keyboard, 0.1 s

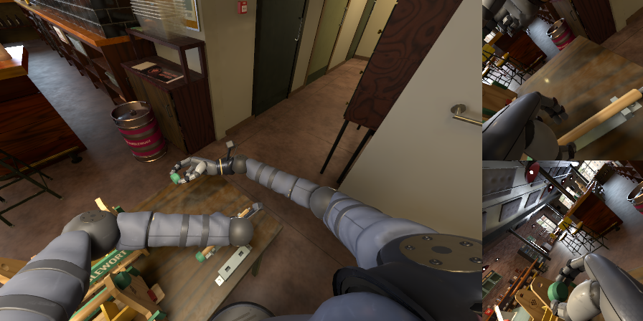R -210 468 379, -68 1 -73, -73 0 68, 27, tips 15 26 124, 24 68 125, 6 67 125, -10 42 56, -22 42 51. L -70 654 275, 0 100 0, 72 0 -69, 38, tips 15 -20 124, 23 -73 125, 6 -73 125, -10 -41 66, -21 -39 60. Base. Camera 722, 0 72 70, 100 0 0

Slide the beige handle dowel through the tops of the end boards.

R> x15 L> d1 f8
